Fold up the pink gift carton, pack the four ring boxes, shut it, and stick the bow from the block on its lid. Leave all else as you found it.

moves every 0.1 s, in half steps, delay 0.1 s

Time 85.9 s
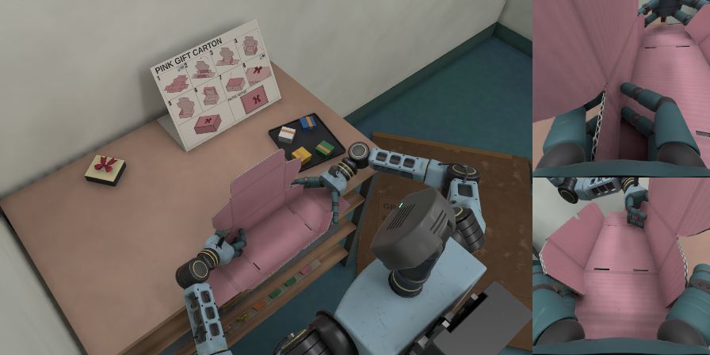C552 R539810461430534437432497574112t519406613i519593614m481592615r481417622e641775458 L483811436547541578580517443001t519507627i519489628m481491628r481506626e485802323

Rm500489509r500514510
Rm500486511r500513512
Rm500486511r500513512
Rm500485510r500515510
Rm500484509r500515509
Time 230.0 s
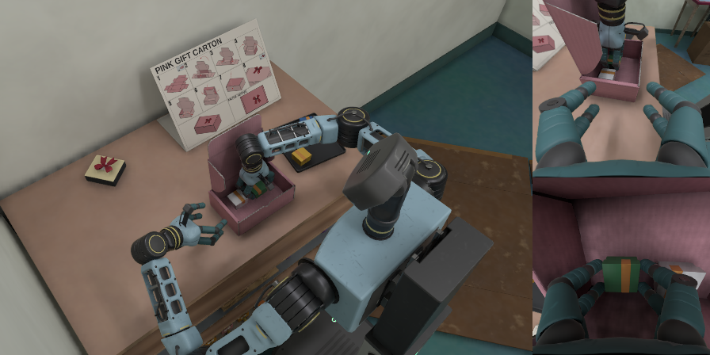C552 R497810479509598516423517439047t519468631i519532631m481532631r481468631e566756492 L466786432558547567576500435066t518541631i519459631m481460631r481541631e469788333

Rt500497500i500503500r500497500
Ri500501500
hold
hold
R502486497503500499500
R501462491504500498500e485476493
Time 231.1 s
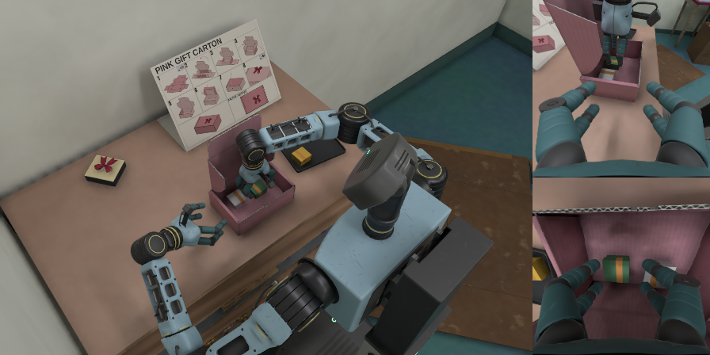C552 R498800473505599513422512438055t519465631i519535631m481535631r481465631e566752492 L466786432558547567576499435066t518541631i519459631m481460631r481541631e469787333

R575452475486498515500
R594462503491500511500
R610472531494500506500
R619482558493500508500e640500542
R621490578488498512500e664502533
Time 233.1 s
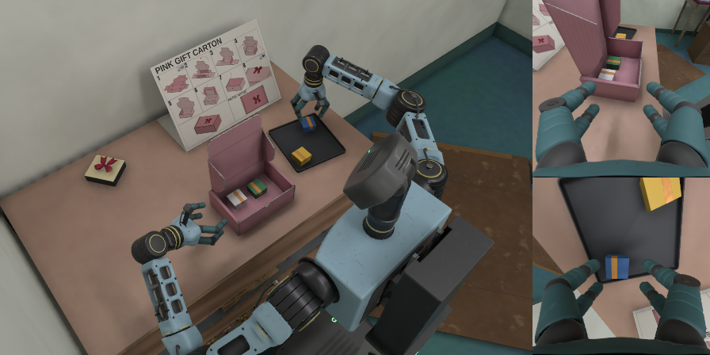C552 R541795547499600498404498473055t519465631i519535631m481535631r481465631e605750505 L466786433557547567576500435066t518541631i519459631m481460631r481541631e469787333

R503498511
hold
R500500500503500499500
hold
hold
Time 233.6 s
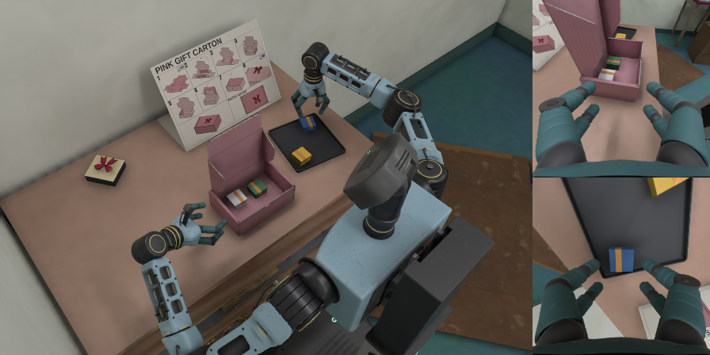C552 R541795550500600500403500475055t519465631i519535631m481535631r481465631e602750505 L466786433557547567576500435066t518541631i519459631m481460631r481541631e469787333

R501536498t500497500i500503500m500503500r500497500
R501572498
R501590498
R501584498503500499500
R501556498
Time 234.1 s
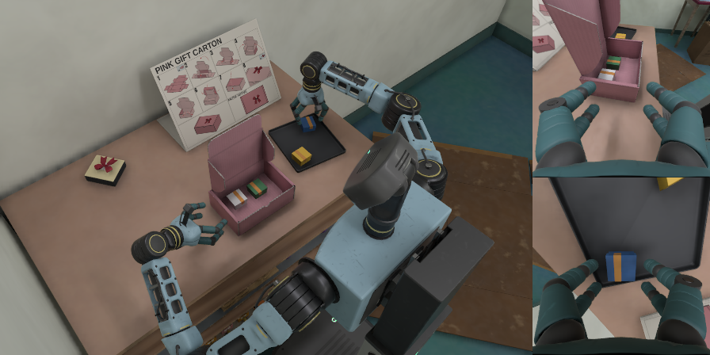C552 R541805550500600500403500475060t519462631i519538631m481538631r481462631e602753505 L466786433557547567576500435066t518541631i519459631m481460631r481541631e469787333

R501530498502500501500
hold
hold
hold
hold
Rt500505500i500495500m500495500r500505500
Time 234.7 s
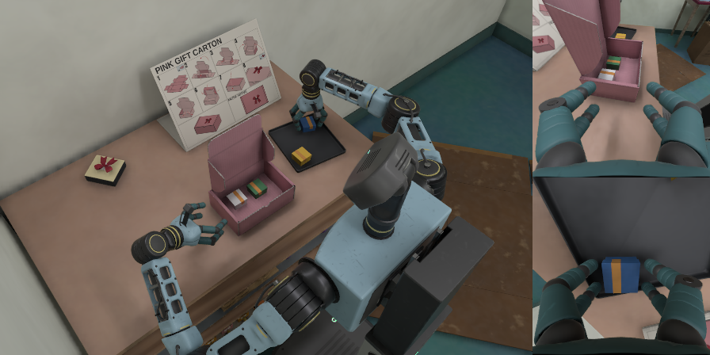C552 R541811550500600501403500475060t519462631i519538631m481538631r481462631e603756504 L466786433557547567576500435066t518541631i519459631m481460631r481541631e469787333

hold
Rt500505500i500495500
Rt500505500i500495500m500495500r500505500
Rt500505500i500495500m500495500r500505500
Rt500505500i500495500m500495500r500505500
Rt500505500i500495500m500495500r500505500
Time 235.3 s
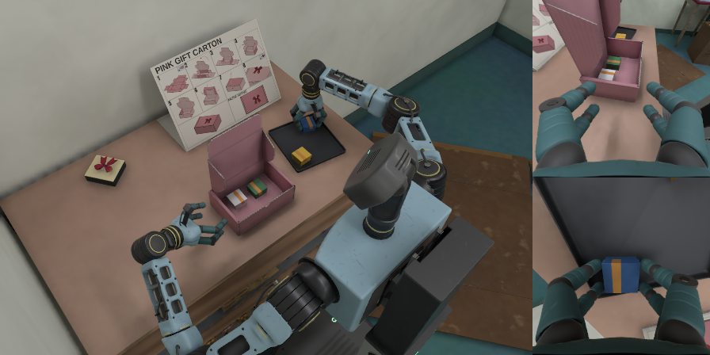C552 R541811550500600501403500475047t519469631i519532631m481532631r481468631e603756504 L466786433557547567576500435066t518541631i519459631m481460631r481541631e469787333

Rt500501500i500498500m500497499r500503499
Rt500504499i500492499m500492498r500508498
Rt500508498i500487497m500487497r500513497
Rt500509498i500486497m500486497r500514497
Rm500486497
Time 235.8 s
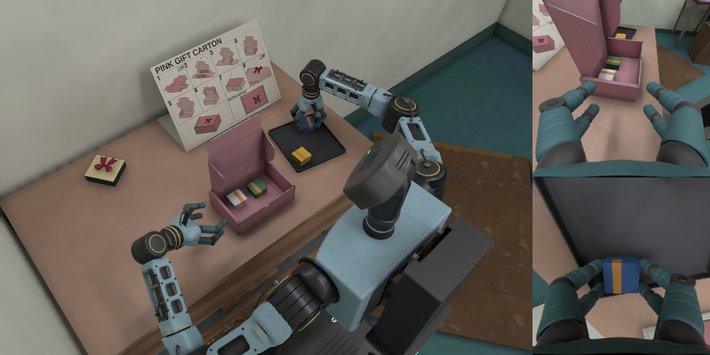C552 R541811550500600501403500475042t519471631i519530631m481530631r481471631e603756504 L466786433557547567576500435066t518541631i519459631m481460631r481541631e469787333

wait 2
R502468497
R502438489
R499426471500496500500
R497432447500490500500e525478501
R494446417502482501500e537482501
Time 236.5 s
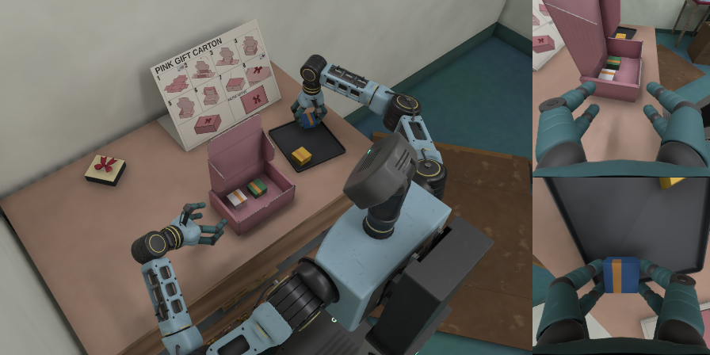C552 R541804549500600501403500474042t519472631i519529631m481529631r481471631e604754505 L466786433558547567576500435066t518541631i519459631m481460631r481541631e469787333

R491458387502476501500
R491466368502474501500
R490468358501472503500
R490470354501470503500
R489472351500470500500
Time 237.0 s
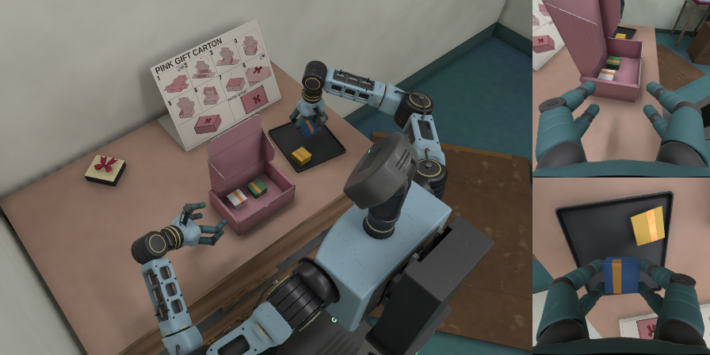C552 R539795528499600503408500460042t519472631i519529631m481529631r481471631e612752505 L466786432558547567576499435066t518541631i519459631m481460631r481541631e469787333

R489472351500470500500
R486472352500470500500
R478474354500472500500e465490504
R466478358500476500500
R445484367500482500500
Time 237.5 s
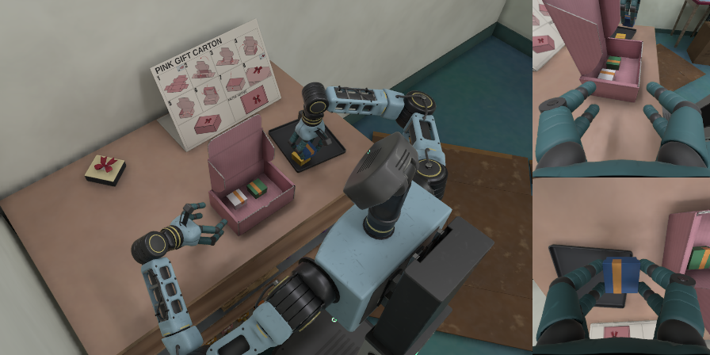C552 R536789499497600505418501442042t519472631i519529631m481529631r481471631e611751505 L466786433558547567576499435066t518541631i519459631m481460631r481541631e469787333

R424488377
R406496388e373486486
R395502399497498501500e367476476
R386506410e367476465
R381512419
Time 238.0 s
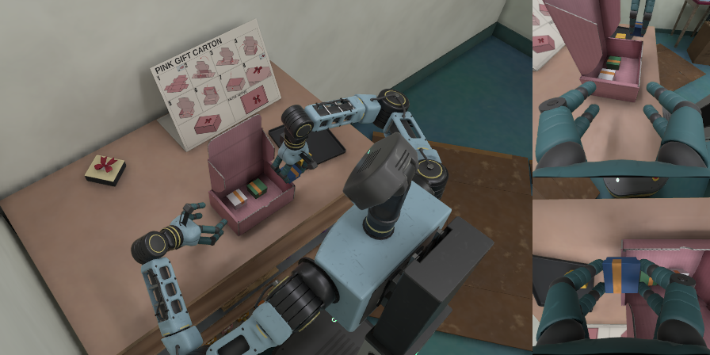C552 R520787476498600505423501436042t519472631i519529631m481529631r481471631e590749503 L466786433557547567576500435066t518541631i519459631m481460631r481541631e469787333

R386524429497500505500
R395538437492500509500
R419558449480500518500
R440572459470500526500
R464578471472500523500
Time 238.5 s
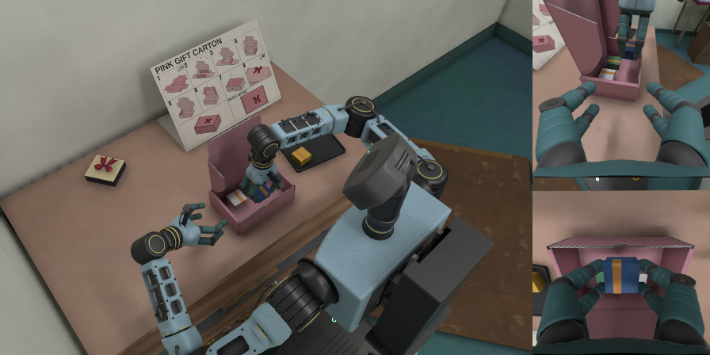C552 R499793461495600501423497436042t519472631i519529631m481529631r481471631e569749495 L466786432558547567576500435066t518541631i519459631m481460631r481541631e469787333

R481576481
R490570489492500505500
R494562494500500500500
R498542496
hold
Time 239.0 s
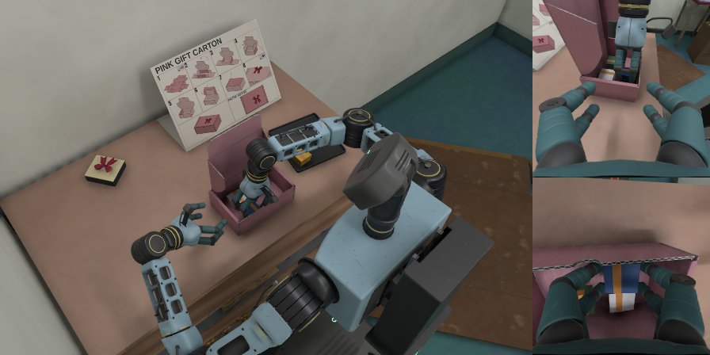C552 R493808457487598489424483438042t519472631i519529631m481529631r481471631e570759494 L466786432557547567576500435066t518541631i519459631m481460631r481541631e469787333

R503508499
R503502499500500500500
hold
hold
hold
Rt500506499i500490498m500490498r500509498
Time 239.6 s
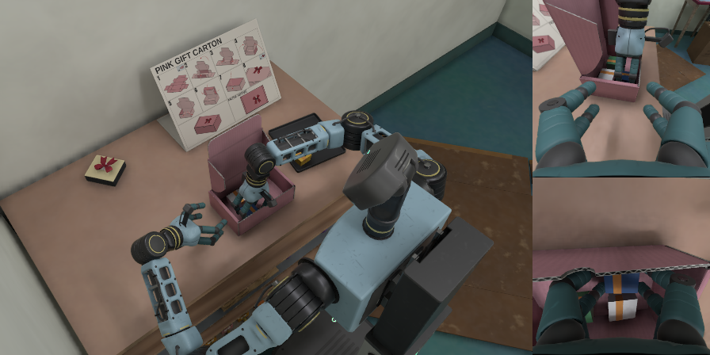C552 R493811457487599490424484437042t519472631i519529631m481529631r481471631e570761494 L466786432558547567576500435066t518541631i519459631m481460631r481541631e469787333

Rt500502500i500497500m500497500r500503500
Rt500499500i500501500m500501500r500499500
Rt500497500i500503500m500503500r500497500
Rt500495500i500505500m500505500r500495500
hold
Ri500502500
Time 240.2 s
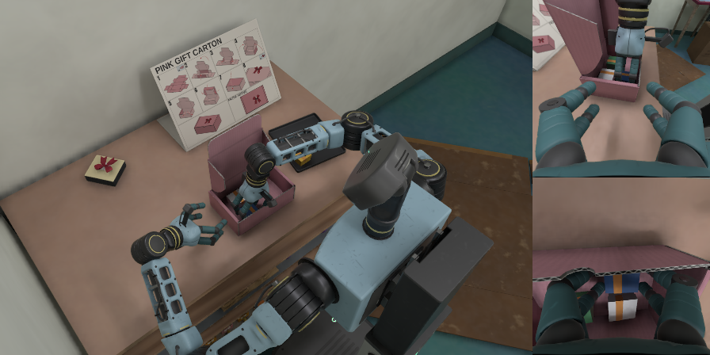C552 R493811457487599490424484437049t519468631i519533631m481533631r481468631e570761494 L466786432558547567576500435066t518541631i519459631m481460631r481541631e469787333

Rt500498500i500501500r500498500
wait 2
R503492502
R509466508502500501500
R517434515504500500500
R534412525517500491500
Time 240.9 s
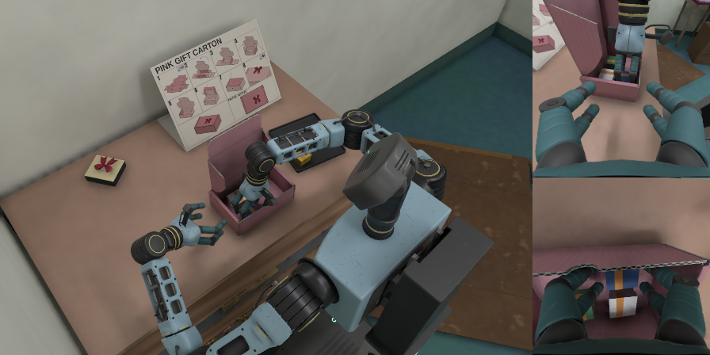C552 R493808458487599490424484437053t519465631i519535631m481535631r481466631e570760494 L466786432558547567576499435066t518541631i519459631m481460631r481541631e469787333

R553406536528500484500
R577420546528500484500
R597440556520500486500
R612462565510500492500
R622478573504500498500
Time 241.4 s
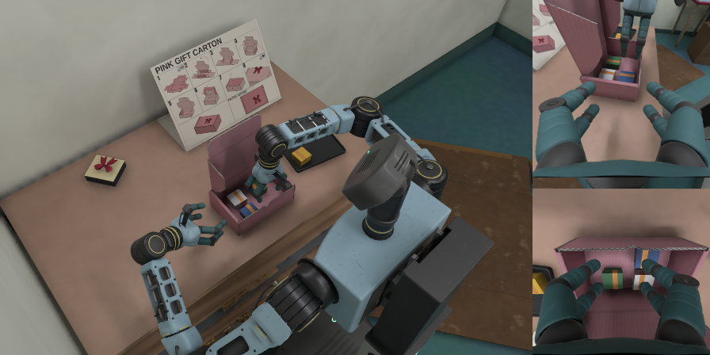C552 R506793466494600504423498436053t519465631i519535631m481535631r481465631e575751498 L466786432558547567576499435066t518541631i519459631m481460631r481541631e469787333

R623488583496500507500
R619494590489498514500
R606500599487498518500
R591504608486498515500
R563510620492498502500
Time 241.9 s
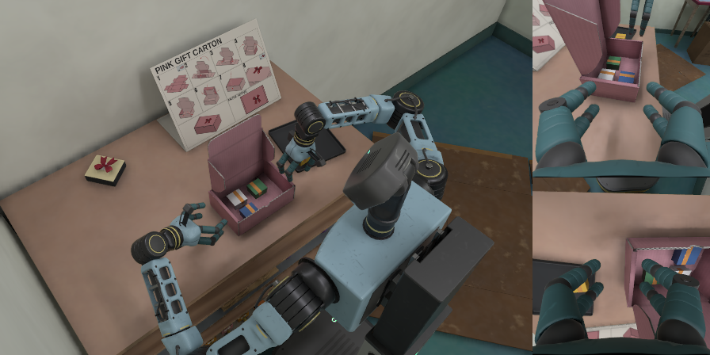C552 R528790484487599499424489436053t519465631i519535631m481535631r481465631e604752505 L466786432558547567576500435066t518541631i519459631m481460631r481541631e469787333

R537516629498498487500
R514522637506498475500e482492503
R501522631508500472500
R498516597507500476500
R500508554
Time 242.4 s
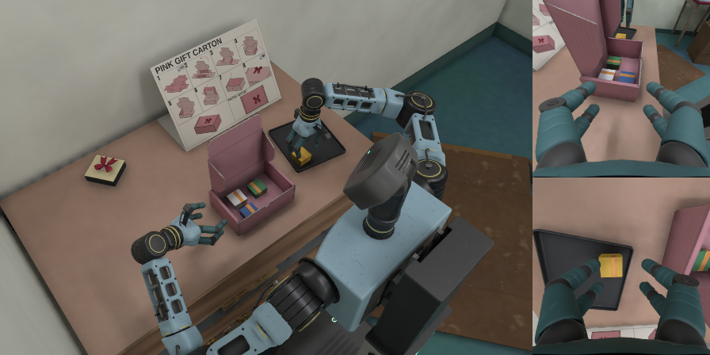C552 R534794509496600498424496435053t519465631i519535631m481535631r481465631e612752505 L466786433557547567576500435066t518541631i519459631m481460631r481541631e469787333

hold
hold
hold
hold
hold
hold
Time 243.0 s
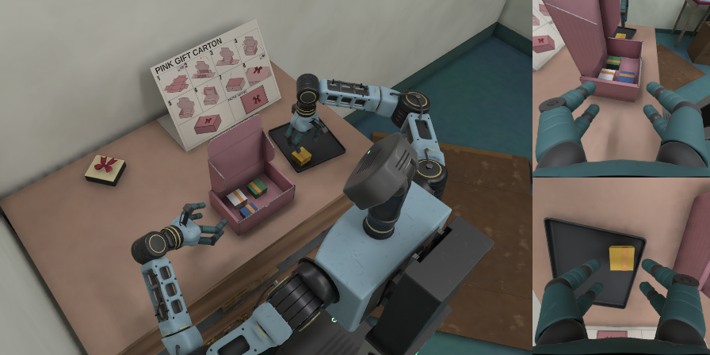C552 R534795514501600500424500435053t519465631i519535631m481535631r481465631e609751505 L466786432557547567576500435066t518541631i519459631m481460631r481541631e469787333

R504538493t500497500i500503500m500503500r500496500
R507574488502502501500
R509592489i500503500r500497500
R507584492
R505556496
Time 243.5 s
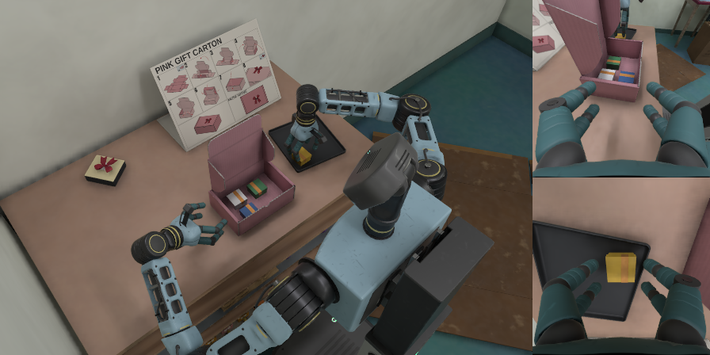C552 R534805513500600500424501436058t519463631i519537631m481537631r481462631e610754504 L466786432557547567576500435066t518541631i519459631m481460631r481541631e469787333

hold
hold
hold
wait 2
Rt500505500i500495500m500495500r500505500
hold
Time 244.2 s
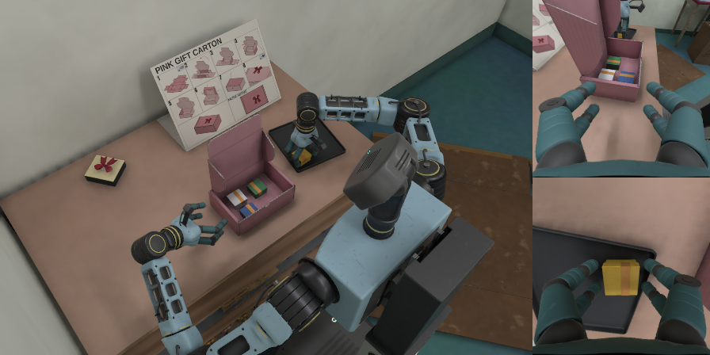C552 R535811512500600500423501436059t519462631i519538631m481538631r481462631e611757504 L466786432557547567576500435066t518541631i519459631m481460631r481541631e469787333

Rt500505500i500495500r500505500
Rt500505500i500495500m500495500r500505500
Rt500505500i500495500m500495500r500505500
Rt500505500i500495500m500495500r500505500
Rt500500501i500499500m500495500r500505500
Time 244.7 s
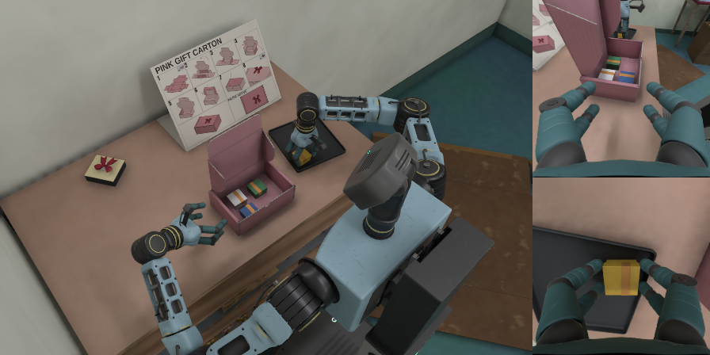C552 R535811512500600500423500436046t519469631i519532631m481532631r481469631e611757504 L466786432557547567576500435066t518541631i519459631m481460631r481541631e469787333

Rt500502499i500497499m500496499r500503499
Rt500505499i500491498m500491498r500508498
Rt500509498i500486497m500487497r500513497
Rt500509498i500486497m500486497r500514497
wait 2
R502468497
R502438492
R502418473501500503500
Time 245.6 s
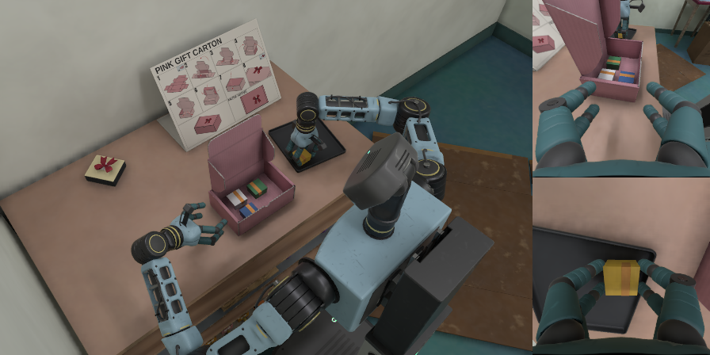C552 R535810512500600500423500436042t519472630i519529631m481529631r481471631e611757504 L466786433557547567576500435066t518541631i519459631m481460631r481541631e469787333

R502418450
R504424420502500504500
R501430398504502505500e492478502
R492440385504502505500e477480503
R478450382e451480503
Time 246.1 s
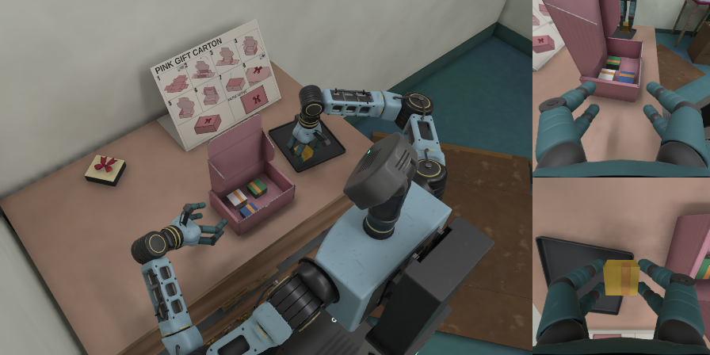C552 R535794502498600502423500436042t519472630i519529631m481529631r481471631e611752505 L466786433558547567576500435066t518541631i519459631m481460631r481541631e469787333

R455464384502500501500
R432478389502500501500
R410490397
R398498406
R391508418
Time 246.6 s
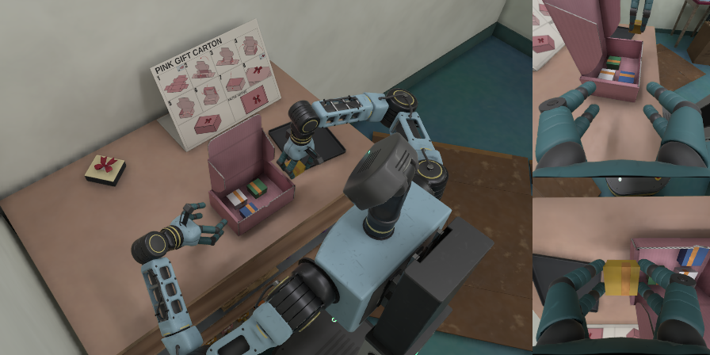C552 R525787480497600505423500436042t519472630i519529631m481529631r481471631e596750504 L466786433557547567576499435066t518541631i519459631m481460631r481541631e469788333

R392518431
R412528449502500497500
R440540468506500490500e424502464
R471556490512500477500e436490466
R499572506516500470500e448486471
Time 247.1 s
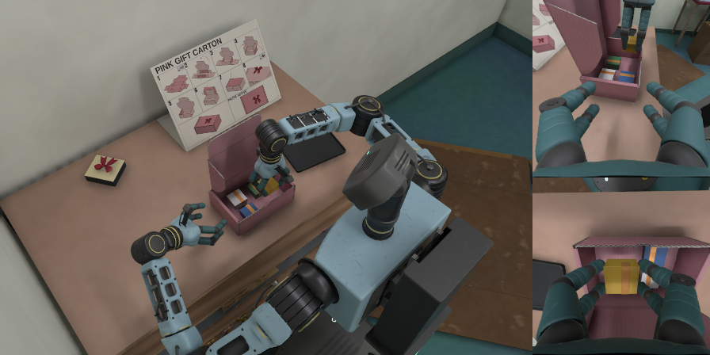C552 R506791467500600505423503437042t519472630i519529631m481529631r481471631e573750497 L466786432558547567576500435066t518541631i519459631m481460631r481541631e469787333

R512574512513500475500
R514570511
R512562507499500497500
R510558503496500502500
R506540501
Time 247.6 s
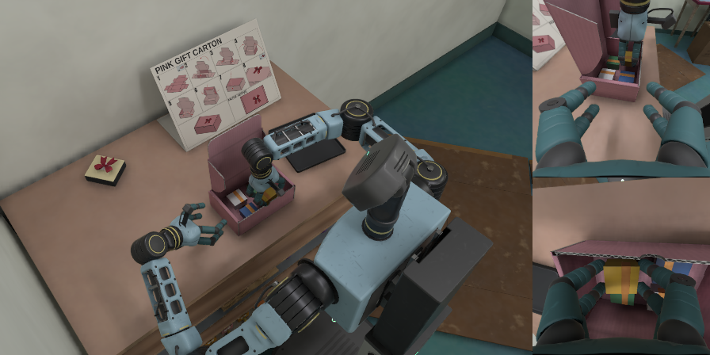C552 R506805468514598512424518437042t519472630i519529631m481529631r481471631e568751494 L466786432558547567576499435066t518541631i519459631m481460631r481541631e469788333

hold
hold
hold
hold
R502500501
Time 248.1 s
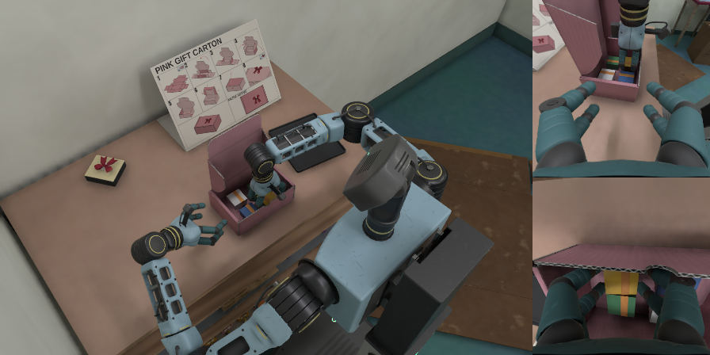C552 R506810468512599511424516437042t519472630i519529631m481529631r481471631e569753495 L466786432557547567576500435066t518541631i519459631m481460631r481541631e469788333

hold
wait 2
Rt500507499i500489498m500489498r500511498 Lt500496500i500504500m500503500r500496500
Rt500503499i500495499m500496499r500505499 Lt500488500i500512500m500511500r500488500
Rt500499500i500501500m500501500r500499500 Lt500488500i500512500r500488500
Rt500497500i500503500m500503500r500497500 Lt500498500i500503500m500502500r500497500
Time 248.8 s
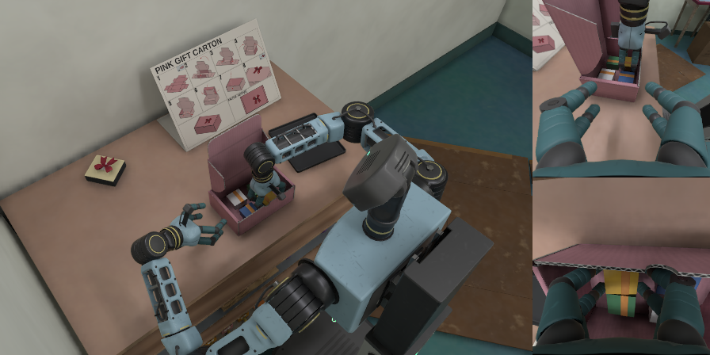C552 R506810468512599511424516437042t519471631i519529631m481529631r481471631e569753495 L466786432558547567576500435059t518537631i519462631m481462632r481538631e469788333

Rt500496500i500505500m500505500r500495500 Lt500490498i500516497m500516497r500484497
Rt500486500i500515500m500515500r500486500 Lt500498500i500503500m500504500r500497500
Rt500476500i500523500m500524500r500476500 Lt500488498i500517497m500518496r500483497
Rt500480500i500520500m500520500r500480500 Lt500501501i500497501m500498501r500503501
R503498499t500488500i500512500
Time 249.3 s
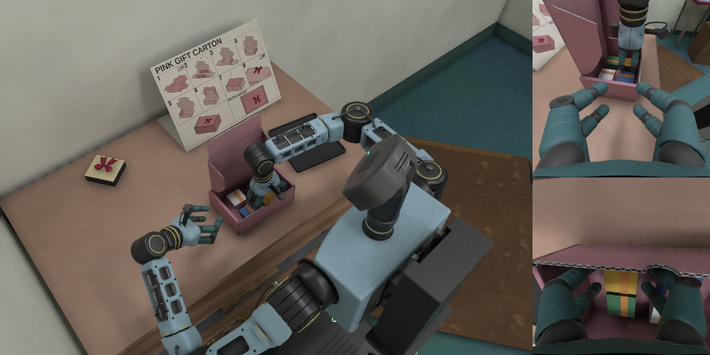C552 R506810468513599510424517437068t519458631i519542631m481541631r481459631e569753494 L466786432558547567576500435034t518526630i519475630m481475631r481525630e469788333

Ri500505500
hold
Lm500498500
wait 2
R503496499
R499466497500500504500
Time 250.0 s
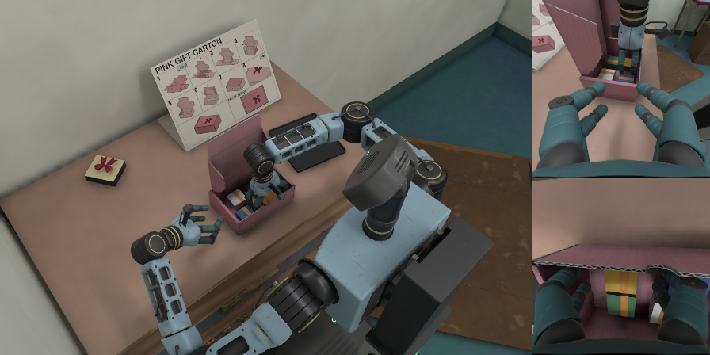C552 R506810468513599510424517437092t519446631i519554631m481554631r481446631e569753494 L466786432558547567576500435039t518528631i519472631m481472631r481528631e469788333

R497428493500500512500
R500408493496500523500
R509408496490500532500 L504496500501500503500
R536428510490500529500 L512466514505494515500
R567446529 L522428534513484533500
